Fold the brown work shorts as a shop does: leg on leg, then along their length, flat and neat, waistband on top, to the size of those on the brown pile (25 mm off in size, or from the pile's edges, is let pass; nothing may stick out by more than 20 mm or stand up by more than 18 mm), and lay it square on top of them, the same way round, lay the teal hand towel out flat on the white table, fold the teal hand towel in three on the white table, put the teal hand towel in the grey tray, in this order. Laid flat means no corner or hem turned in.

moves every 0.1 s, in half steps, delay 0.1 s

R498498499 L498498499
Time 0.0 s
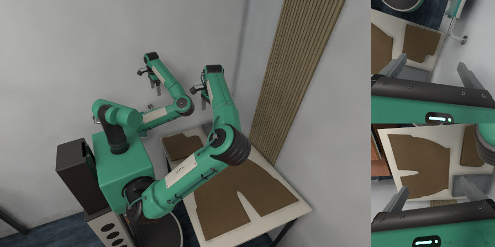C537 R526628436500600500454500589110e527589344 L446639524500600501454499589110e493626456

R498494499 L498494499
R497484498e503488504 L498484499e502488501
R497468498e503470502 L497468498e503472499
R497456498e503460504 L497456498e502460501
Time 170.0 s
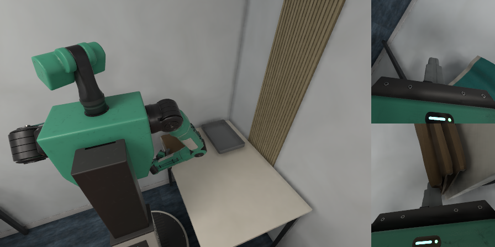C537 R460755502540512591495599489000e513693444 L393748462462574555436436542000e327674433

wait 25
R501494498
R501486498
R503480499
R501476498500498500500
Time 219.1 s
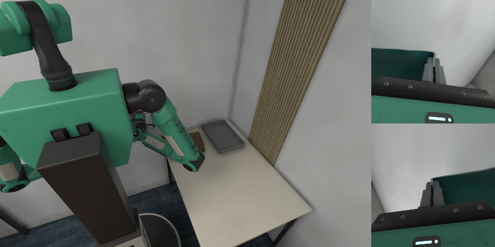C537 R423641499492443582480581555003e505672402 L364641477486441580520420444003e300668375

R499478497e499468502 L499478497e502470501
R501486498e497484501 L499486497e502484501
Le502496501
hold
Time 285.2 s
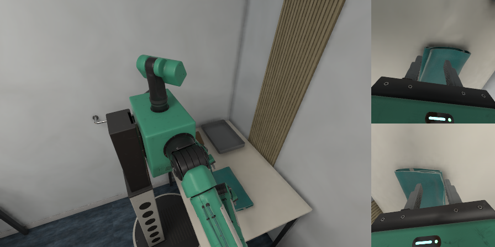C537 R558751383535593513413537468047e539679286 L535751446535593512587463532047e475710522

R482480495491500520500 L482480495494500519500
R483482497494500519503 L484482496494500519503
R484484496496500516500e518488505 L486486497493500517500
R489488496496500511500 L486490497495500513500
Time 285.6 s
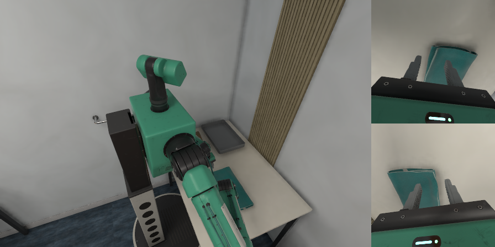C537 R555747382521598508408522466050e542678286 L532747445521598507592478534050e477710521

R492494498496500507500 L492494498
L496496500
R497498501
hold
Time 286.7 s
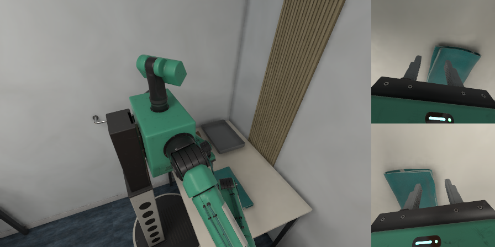C537 R554746382516598506408517466050e544677287 L531746444516598506592482534050e477710521

R508510511 L516512500
R512516516 L524518502
R514520517501500498500 L527520501
R515524518 L527524501499500497500
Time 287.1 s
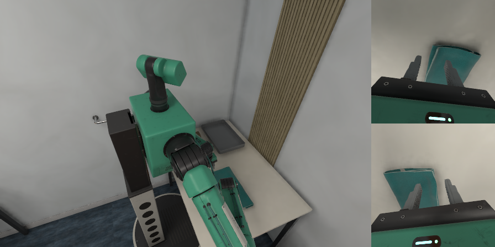C537 R556749384516598506408517466050e544679289 L534749444516598506592483534050e479710520

R514528517501500498500 L525528500
R509530512 L518530501501500498500
R505530507501500498500 L508530502501500498500
R503530502 L503532502
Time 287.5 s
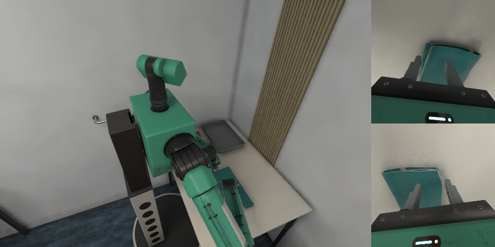C537 R559755387517598506408518466050e544684292 L540755444517598507592481534050e480710518

R502530501 L501532503
R501528503 L501528503
R499526502 L501526503
R500520500 L500520500
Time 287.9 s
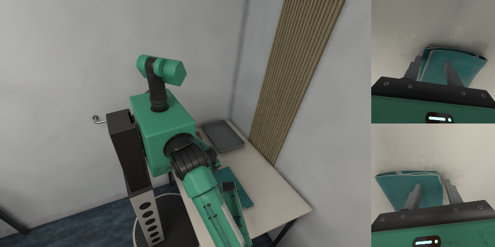C537 R560762387518598507408519466050e543686294 L541762444518598507592481534050e479711518

R498514499 L498514499
R497508501 L497508501
L497502501
hold
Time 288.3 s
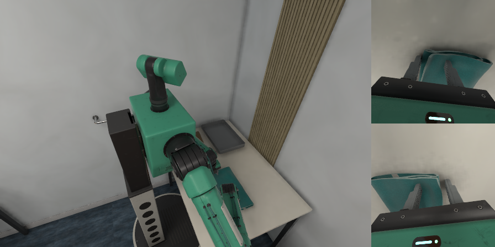C537 R560766387518598507408519466050e542687294 L541765444518598507592481534050e478712517

hold
R499500502500500500495 L499500502500500500495
R501500503500500500490 L501502503500500500490
R503500502 L503502502
R503500502500500500495 L503500502500500500495
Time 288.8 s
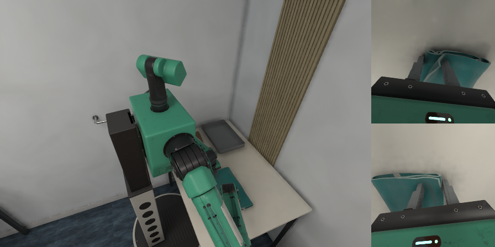C537 R560766388518598507408519466040e543687294 L541766445518598507592481534040e478712517

R503500502 L503500502
R503500502498500499495 L503500504500500500495
L503498504
R501500503500500500495 L503500504500500500494
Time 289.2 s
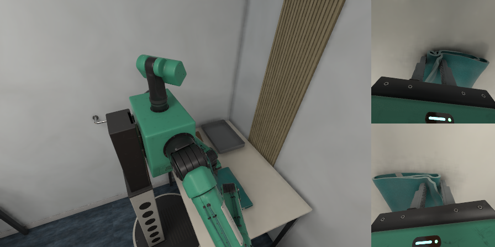C537 R561765388518598507408519466030e543687295 L542766445518598507592481534030e479712517

R503500502 L503500502
R503500502500500500494 L503500502500500500495
R503500502 L503500504
R503502502500500500494 L503500504500500500494
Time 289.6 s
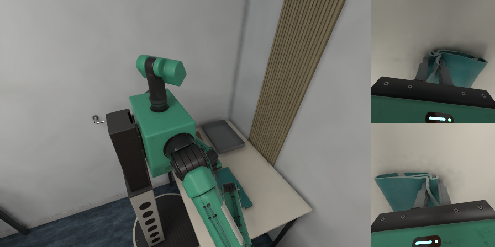C537 R562765388518598507408519466020e543688295 L543765445518598506592481534021e479711517

R503500502 L504500505
R503500502499500502494 L505500503501500498493
R505502503 L505500503
R503502502
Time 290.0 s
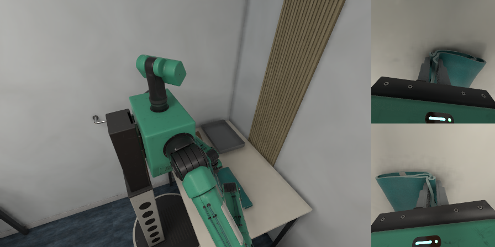C537 R563765389518598507408519466013e544688295 L544765445518598507592481534014e480711517

L501502503
L501502503
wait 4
R500500500498500499492 L499500502500500500492
R500496500 L501496503
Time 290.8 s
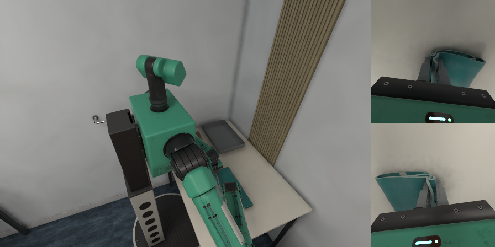C537 R563765389517598507408519466013e544688296 L544765446518598507592481534014e480711517

R503490499501500498497 L501490503499500497500
R504482500502500497500 L502484501500500496497
R506476501501500494500 L506476501503498495500
R510472503501500494500 L508470502503498495500
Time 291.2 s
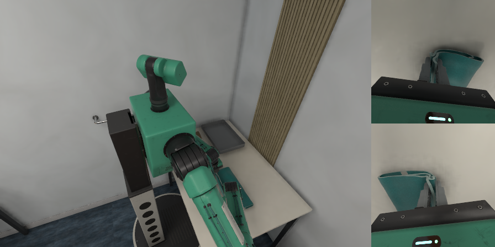C537 R564763389519598507408520466011e544687295 L545763446519598506592480533012e480711518

R513468505501500494500 L509466505502500492500
R517464507502500492500 L512464507502500492500
R518460508503500490505 L517462510504500493500
R522458510503500490500 L520458509505500491500
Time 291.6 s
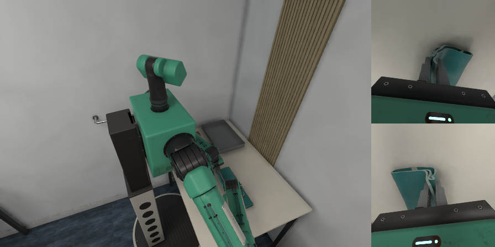C537 R567756390524597508409525466011e545685294 L547756446524597508591475534012e482710519

R524456514505500491500 L523456513503500490500
R527454517505500491500 L525454516503500490500
R534450521506500490500 L532452520506500490500
R541448525506500490500 L539448524507500488500
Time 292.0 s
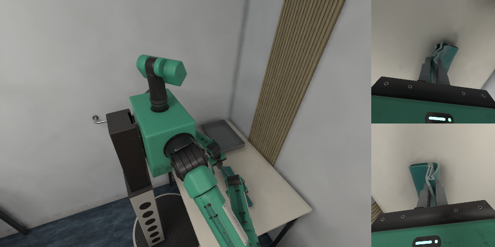C537 R573747392530595511411532467011e548683294 L553747449530595511589468533012e486707520

R547448531506500490500 L547446531507500488500
R549448535507500488500 L549448535506500490500e532470520
R550450537507500488500 L550452537506500490500
R550454537507500488500 L551454540509500489500
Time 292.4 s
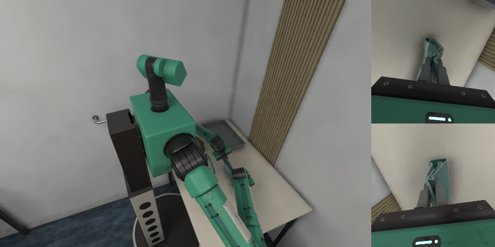C537 R583736399538591516414541469011e552683297 L563736455538591516586459531012e492702523

R548460541507500492500 L548460541508500491500
R545466543507500495500 L546464542507500495500
R540470548508502498500 L540470548507500499500
R536472554507502499500 L536472554507500499500
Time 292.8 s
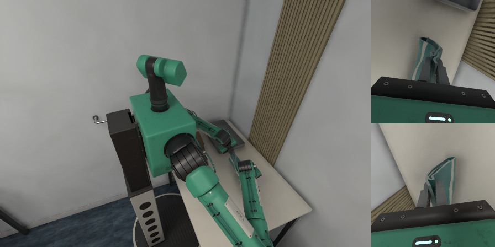C537 R594727407543588520416547472011e558685304 L574727464543588521584453528012e497696527

R530474560507500499500 L530474560507500499500
R528476561507500499500 L527476563507500499500
R524480559507500499500 L523480561505500498500
R522482558 L520484559505500498500
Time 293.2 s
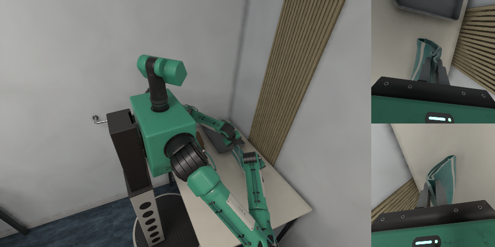C537 R602722420543587525416548475011e563688315 L582722477542587525584452525012e499690532

R519486556504500500500 L517486555504500500500
R516488553504500500500 L516488553504500500500
R512490544505500498500 L514490545504500500500
R510492535 L509492537504500500500
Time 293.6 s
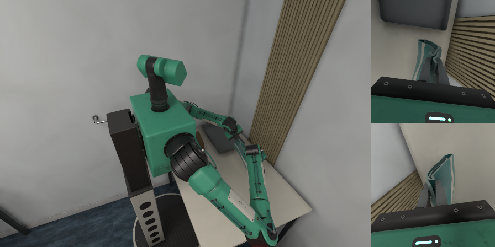C537 R607719432542586528416549477011e567691327 L587719489542586528584451524011e498686538

R504494521503500499500 L504494521
R499498506
L498498499
hold
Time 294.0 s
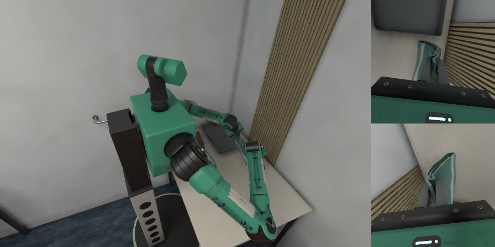C537 R608719437543585530416550478011e569692331 L588719494542586530584451523011e497684540

R498498499
hold
hold
L497498498
